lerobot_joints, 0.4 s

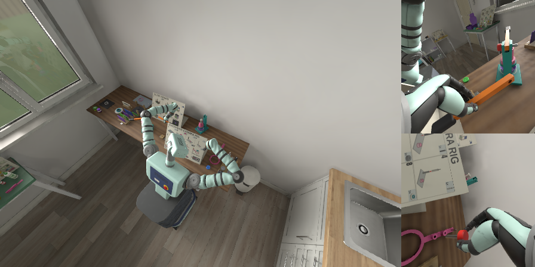R joints 126 85 -75 130 -124 91 -169, 503 -180 243, 17 -28 -94, 83 55 -1, 11, tips 13 23 104, 13 54 105, 6 38 53. L joints 143 75 -134 85 -112 140 -24, 500 419 174, 6 34 -94, 100 4 8, 7, tips 12 -29 105, 17 -48 106, 3 -50 105. Torso joints 97. Base. Camera -136 -434 1370, 49 31 -82, 56 -83 2
{"right_j1.pos": 125.6, "right_j2.pos": 85.0, "right_j3.pos": -74.7, "right_j4.pos": 130.3, "right_j5.pos": -124.0, "right_j6.pos": 90.9, "right_j7.pos": -169.0, "right_grip.pos": 13, "right_thumb_x.pos": 12.9, "right_thumb_y.pos": 22.7, "right_thumb_z.pos": 104.3, "right_index_x.pos": 13.1, "right_index_y.pos": 54.0, "right_index_z.pos": 105.4, "right_middle_x.pos": 5.6, "right_middle_y.pos": 37.9, "right_middle_z.pos": 52.9, "left_j1.pos": 142.7, "left_j2.pos": 74.9, "left_j3.pos": -133.6, "left_j4.pos": 85.1, "left_j5.pos": -112.4, "left_j6.pos": 140.0, "left_j7.pos": -24.1, "left_grip.pos": 9, "left_thumb_x.pos": 12.5, "left_thumb_y.pos": -29.0, "left_thumb_z.pos": 104.9, "left_index_x.pos": 16.6, "left_index_y.pos": -48.3, "left_index_z.pos": 105.7, "left_middle_x.pos": 3.2, "left_middle_y.pos": -49.7, "left_middle_z.pos": 104.9, "t1.pos": 97.4, "forward.pos": 0.0, "left.pos": 0.0, "turn_left.pos": 0.0}

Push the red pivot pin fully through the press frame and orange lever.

{"right_j1.pos": 125.9, "right_j2.pos": 85.9, "right_j3.pos": -65.3, "right_j4.pos": 131.8, "right_j5.pos": -124.2, "right_j6.pos": 99.1, "right_j7.pos": -172.5, "right_grip.pos": 0, "right_thumb_x.pos": 13.8, "right_thumb_y.pos": 33.3, "right_thumb_z.pos": 101.4, "right_index_x.pos": 14.7, "right_index_y.pos": 42.8, "right_index_z.pos": 102.1, "right_middle_x.pos": 5.5, "right_middle_y.pos": 37.4, "right_middle_z.pos": 53.6, "left_j1.pos": 153.5, "left_j2.pos": 78.2, "left_j3.pos": -138.3, "left_j4.pos": 89.4, "left_j5.pos": -114.3, "left_j6.pos": 143.4, "left_j7.pos": -25.3, "left_grip.pos": 0, "left_thumb_x.pos": 15.1, "left_thumb_y.pos": -42.4, "left_thumb_z.pos": 100.7, "left_index_x.pos": 16.8, "left_index_y.pos": -36.6, "left_index_z.pos": 101.8, "left_middle_x.pos": 3.5, "left_middle_y.pos": -46.6, "left_middle_z.pos": 103.7, "t1.pos": 71.5, "forward.pos": 0.0, "left.pos": 0.0, "turn_left.pos": 0.0}
